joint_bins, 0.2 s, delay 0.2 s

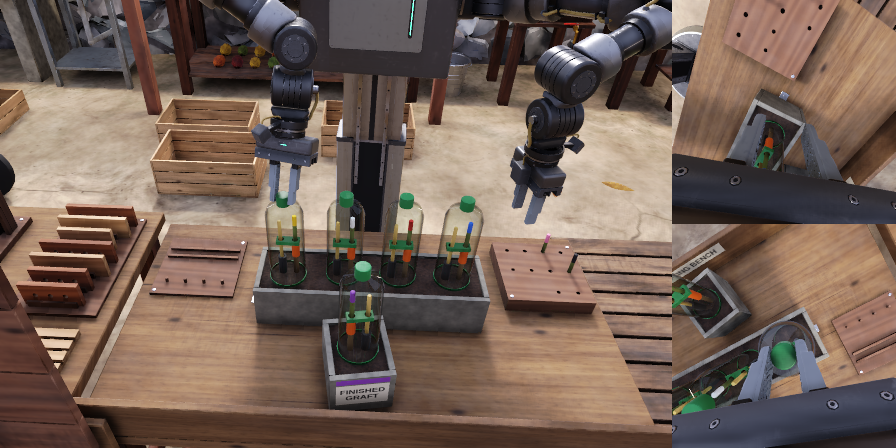R joints 113 13 -125 117 -61 -11 21, 521 -149 1096, 33 -6 -94, -20 -98 0, 26. L joints 104 48 -118 117 -70 1 86, 456 332 1061, 0 -1 -100, 95 32 -1, 42. Torso joints 885. Base. Camera 1316 35 1689, -77 -8 -63, -11 99 2

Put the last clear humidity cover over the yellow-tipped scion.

128 128 128 124 129 129 124 38 128 128 128 128 128 128 128 98 128 128 128 128
